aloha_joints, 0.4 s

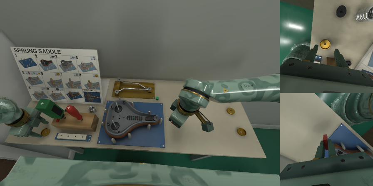R joints 80 40 -104 128 -142 95 12, 319 -140 125, 0 -1 -100, -78 63 0, 12. L joints 42 89 -82 108 86 -55 -48, 274 485 36, 1 0 -100, 100 1 1, 54. Torso joints 379. Base. Camera 123 5 615, 56 4 -83, 6 -100 0
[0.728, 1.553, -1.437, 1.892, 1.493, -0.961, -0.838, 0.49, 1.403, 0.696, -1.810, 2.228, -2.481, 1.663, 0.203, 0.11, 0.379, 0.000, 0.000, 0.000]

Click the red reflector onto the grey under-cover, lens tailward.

[0.728, 1.554, -1.437, 1.891, 1.494, -0.959, -0.841, 0.49, 1.383, 0.372, -1.699, 2.043, -2.467, 1.801, 0.487, 0.06, 0.379, 0.000, 0.000, 0.000]
